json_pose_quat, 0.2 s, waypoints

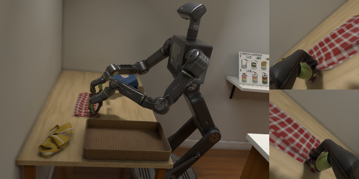R 577 -132 17, 2 -1 -100, 100 -1 2, 4, tips 18 29 124, 20 47 124, 5 48 125, -13 47 121, -28 50 109. L 575 110 16, 3 1 -100, -100 0 -3, 1, tips 15 -35 124, 21 -53 125, 3 -50 125, -13 -47 122, -27 -49 109. Base. Camera 584 1421 722, -16 -91 -38, -98 12 13
{"right": {"position": [0.577, -0.132, 0.017], "rotation": [0.009, 0.711, 0.703, 0.003], "gripper": 0.004, "thumb": [0.018, 0.029, 0.124], "index": [0.020, 0.047, 0.124], "middle": [0.005, 0.048, 0.125], "ring": [-0.013, 0.047, 0.121], "little": [-0.028, 0.050, 0.109]}, "left": {"position": [0.575, 0.110, 0.016], "rotation": [0.014, -0.707, 0.707, -0.010], "gripper": 0.001, "thumb": [0.015, -0.035, 0.124], "index": [0.021, -0.053, 0.125], "middle": [0.003, -0.050, 0.125], "ring": [-0.013, -0.047, 0.122], "little": [-0.027, -0.049, 0.109]}, "base": [0.000, 0.000, 0.000]}

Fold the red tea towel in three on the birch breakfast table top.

{"right": {"position": [0.579, -0.133, 0.012], "rotation": [0.009, 0.711, 0.703, 0.002], "gripper": 0.000, "thumb": [0.016, 0.040, 0.122], "index": [0.020, 0.042, 0.123], "middle": [0.005, 0.045, 0.124], "ring": [-0.013, 0.047, 0.122]}, "left": {"position": [0.577, 0.111, 0.012], "rotation": [0.012, -0.707, 0.707, -0.008], "gripper": 0.000, "thumb": [0.016, -0.045, 0.121], "index": [0.021, -0.048, 0.123], "middle": [0.004, -0.047, 0.124], "little": [-0.028, -0.049, 0.109]}}
